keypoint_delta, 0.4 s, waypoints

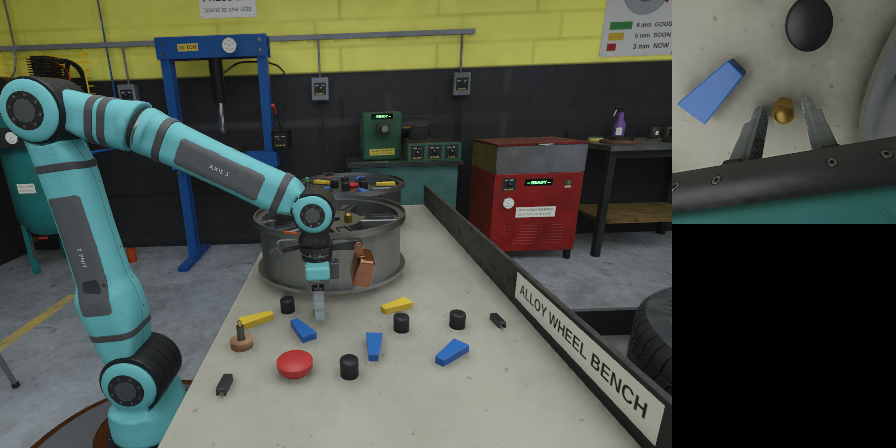R -50 418 768, -1 100 0, -6 0 100, 39. Base. Camera 435, -1 28 96, 100 3 0

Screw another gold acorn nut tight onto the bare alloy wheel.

R499502499500499540504499463
